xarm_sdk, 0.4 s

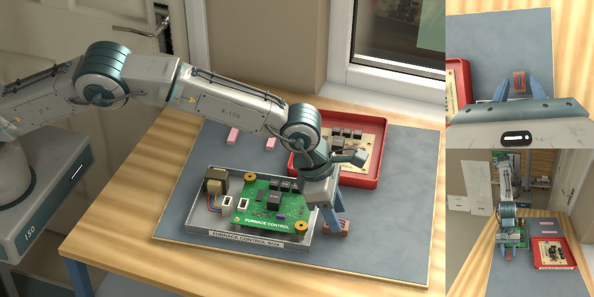R 792 96 59, 33 4 -94, 13 -99 1, 43. Base. Camera 1000 -872 1122, -31 68 -67, 93 37 -5
arm.set_servo_cartesian([792.0, 95.7, 59.1, 179.6, -19.5, 7.6])
arm.set_gripper_position(334)
base.move(0.0, 0.0, 0.0)

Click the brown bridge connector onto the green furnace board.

arm.set_servo_cartesian([793.2, 96.8, 36.0, 179.5, -19.5, 8.1])
